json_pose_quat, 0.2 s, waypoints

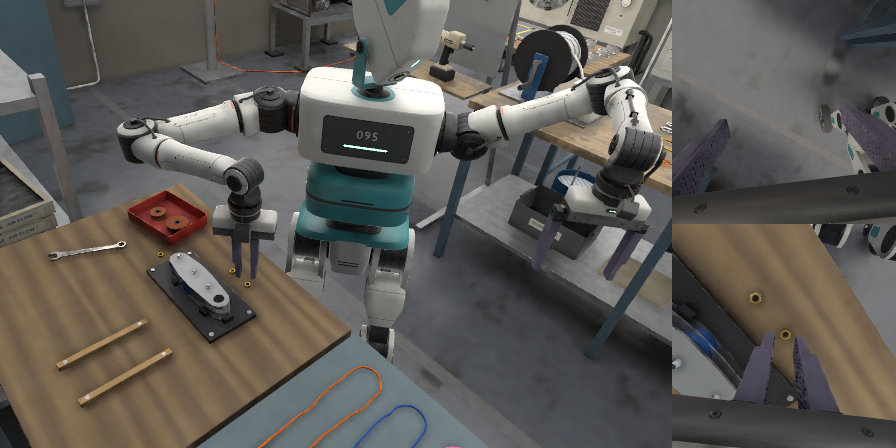R 345 -230 49, 0 0 -100, -7 100 0, 23. L 398 429 242, 0 0 -100, 0 -100 0, 128. Base. Camera 1155 -7 845, -79 -3 -61, -11 99 9
{"right": {"position": [0.345, -0.230, 0.049], "rotation": [0.000, -0.037, 0.999, -0.001], "gripper": 0.023}, "left": {"position": [0.398, 0.429, 0.242], "rotation": [0.000, -1.000, -0.001, 0.000], "gripper": 0.128}, "base": [0.000, 0.000, 0.000]}

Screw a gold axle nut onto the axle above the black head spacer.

{"right": {"position": [0.343, -0.227, 0.040], "rotation": [0.002, -0.050, 0.999, -0.001]}, "left": {"position": [0.399, 0.429, 0.242]}}
